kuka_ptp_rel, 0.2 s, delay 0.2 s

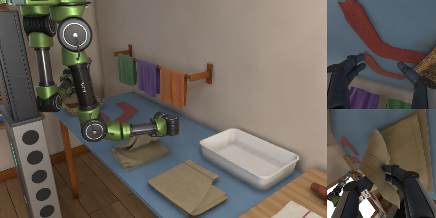R joints 18 -2 90 84 -96 99, 449 -130 139, 1 71 -71, -31 -67 -68, 0, tips 0 -8 142, 12 9 144, -12 9 144. L joints 51 -14 118 -4 -67 -130, 354 478 141, 43 -16 -89, 0 98 -18, 70, tips 0 44 145, 12 -43 147, -12 -43 147. Torso joints 738. Base. Camera -294 -1265 811, 55 75 -38, 80 -60 -3

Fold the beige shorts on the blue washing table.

R: PTP_REL {A1 2.62, A2 3.07, A3 -8.29, A4 0.37, A5 -3.53, A6 -5.89}
L: GRIP(70.8)
